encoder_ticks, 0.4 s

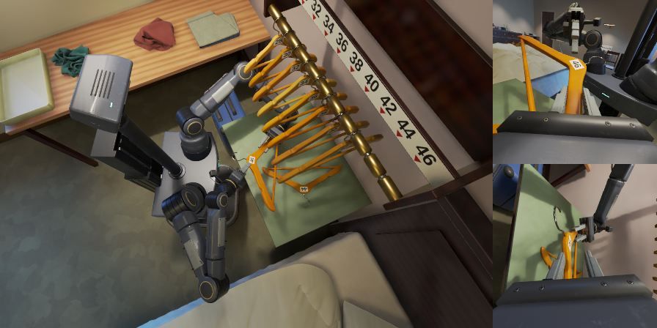R joints 57 70 107 146 79 -52 -39, 336 -20 978, 45 74 -49, 40 32 86, 38. L joints 33 63 35 80 16 95 62, 414 111 898, -60 -80 -9, -80 59 9, 29. Torso joints 451. Base. Camera 391 -331 1966, -5 32 -95, 100 3 -4
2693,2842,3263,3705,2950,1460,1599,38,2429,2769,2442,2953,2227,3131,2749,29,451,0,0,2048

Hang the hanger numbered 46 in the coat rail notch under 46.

2712,2848,3251,3700,2964,1468,1535,38,2418,2779,2445,2939,2222,3153,2747,0,451,0,0,2048
